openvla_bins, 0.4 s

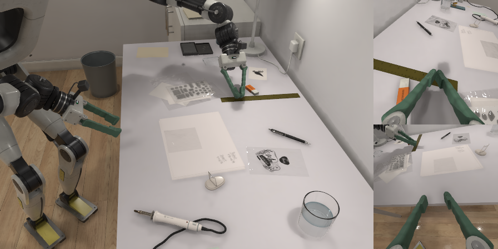R -229 4 1026, 74 37 56, 26 61 -75, 46. L 199 -112 1225, 17 97 -18, -97 14 -18, 0. Camera 708, 0 -78 -63

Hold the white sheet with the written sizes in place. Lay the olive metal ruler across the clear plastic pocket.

128 128 128 128 128 128 95 128 131 130 129 127 129 0
